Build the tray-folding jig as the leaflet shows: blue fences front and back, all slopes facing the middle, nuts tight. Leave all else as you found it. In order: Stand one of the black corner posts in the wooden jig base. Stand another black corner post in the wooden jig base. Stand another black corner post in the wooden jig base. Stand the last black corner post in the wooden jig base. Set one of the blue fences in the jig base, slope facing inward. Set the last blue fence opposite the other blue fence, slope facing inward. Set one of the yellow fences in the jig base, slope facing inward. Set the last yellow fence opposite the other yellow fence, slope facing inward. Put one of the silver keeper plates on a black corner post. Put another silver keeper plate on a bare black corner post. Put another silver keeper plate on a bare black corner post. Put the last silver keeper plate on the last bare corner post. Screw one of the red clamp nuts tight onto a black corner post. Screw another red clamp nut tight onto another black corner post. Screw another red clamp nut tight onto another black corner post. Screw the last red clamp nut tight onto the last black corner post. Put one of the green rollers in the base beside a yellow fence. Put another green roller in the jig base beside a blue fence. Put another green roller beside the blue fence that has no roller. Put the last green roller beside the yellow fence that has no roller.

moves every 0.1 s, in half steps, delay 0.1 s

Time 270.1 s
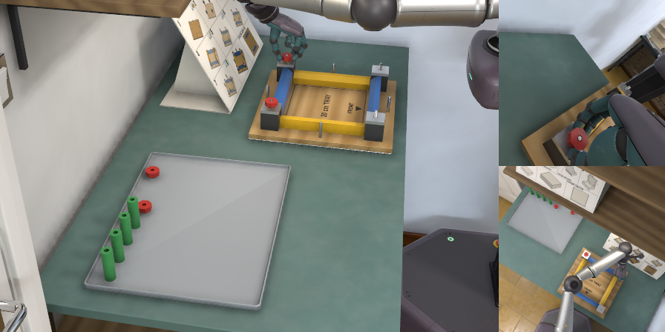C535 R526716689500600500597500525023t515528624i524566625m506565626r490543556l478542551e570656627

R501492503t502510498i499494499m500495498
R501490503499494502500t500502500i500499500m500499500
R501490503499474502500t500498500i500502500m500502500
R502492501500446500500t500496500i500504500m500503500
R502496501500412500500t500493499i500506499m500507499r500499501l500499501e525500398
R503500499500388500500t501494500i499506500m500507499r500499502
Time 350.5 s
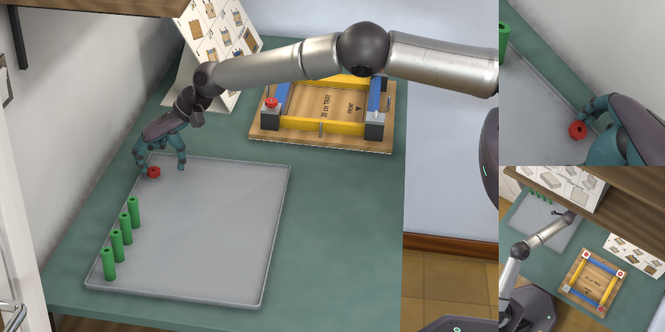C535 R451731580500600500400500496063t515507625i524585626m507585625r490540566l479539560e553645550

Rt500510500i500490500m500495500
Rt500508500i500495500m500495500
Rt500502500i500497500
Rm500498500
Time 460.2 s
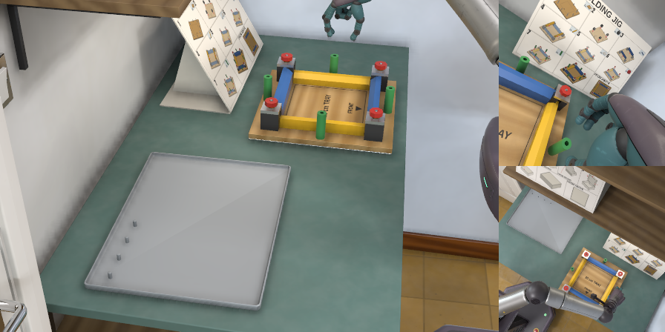C535 R562697684495600502408494540045t515517624i524577625m506577625r490540566l479539559e592613593

R560478383e520416424
R554484394e522430431
R543488411
R530492438
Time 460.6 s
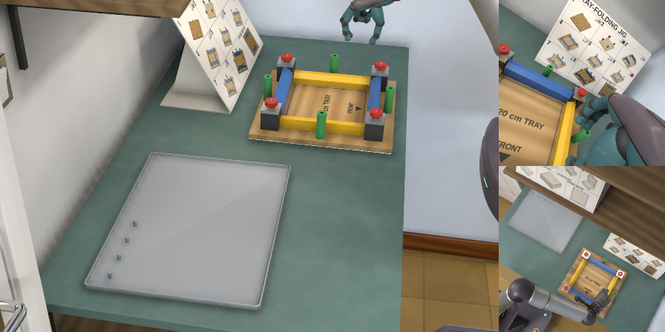C535 R572692665495600502408494540045t515517624i524577625m506577625r490540566l479539559e596598580

R518494466
hold
hold
hold
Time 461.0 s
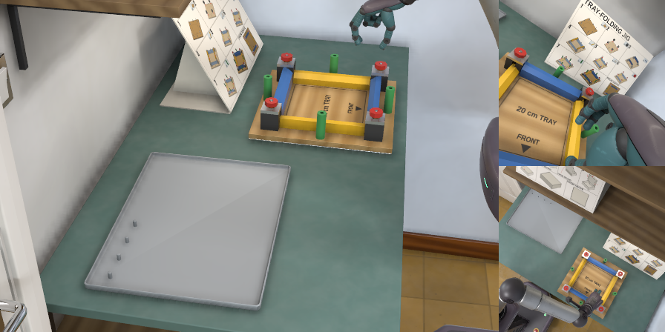C535 R575691657495600502408494539045t515517624i524577625m506577625r490540566l479539559e598594575

R501500498
hold
R501500496
R499500496
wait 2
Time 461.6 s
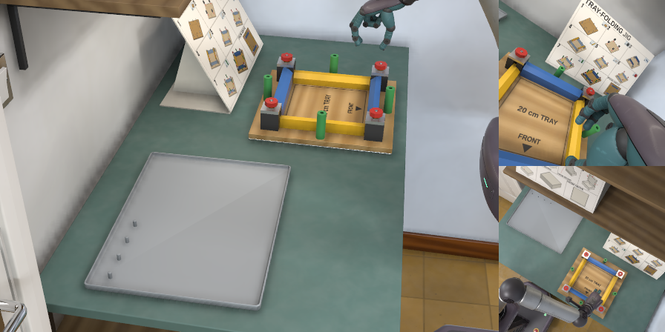C535 R575692657495600502408495539045t515517624i524577625m506577625r490540566l479539559e598594575

hold
hold
hold
hold
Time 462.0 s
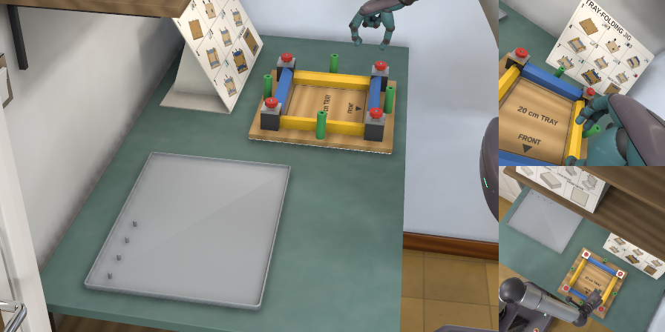C535 R575692657495600502408495539045t515517624i524577625m506577625r490540566l479539559e598594575

hold
hold
hold
hold
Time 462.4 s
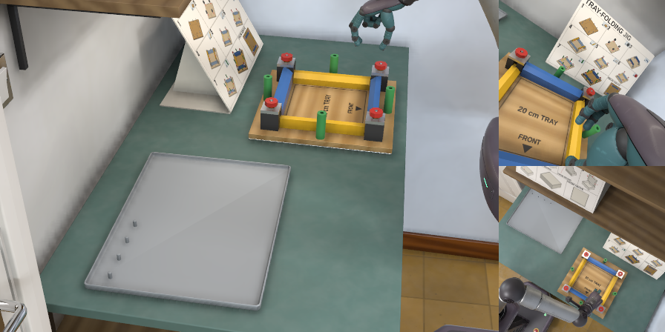C535 R575692657495600502408495539045t515517624i524577625m506577625r490540566l479539559e598594575

done
